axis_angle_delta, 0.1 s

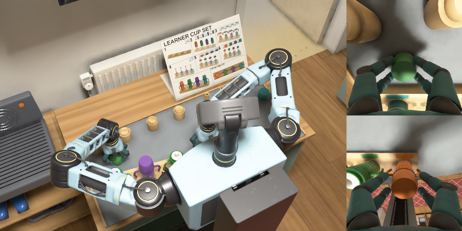R 278 -86 155, 0 0 -100, -16 -99 0, 60, tips 18 -38 130, 19 38 131, -19 38 131, -19 -38 131. L 465 244 37, 0 0 -100, -17 -99 0, 36, tips 20 25 130, 19 -27 131, -19 -27 131, -19 26 130. Base. Camera -359 343 1403, 54 -25 -81, -45 -89 -3

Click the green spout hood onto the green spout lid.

right position: 0.0 0.0 0.0; gripper: 6.0; thumb: 0.0 0.1 0.1; index: 0.0 0.0 0.0; middle: 0.0 0.1 0.0; ring: 0.0 -0.1 0.0
left position: 0.0 0.0 0.0; gripper: 2.1; thumb: -0.1 -2.6 -1.1; index: 0.0 4.1 -2.1; middle: 0.0 4.1 -2.2; ring: 0.0 -4.0 -2.2
base: 0.0 0.0 0.0
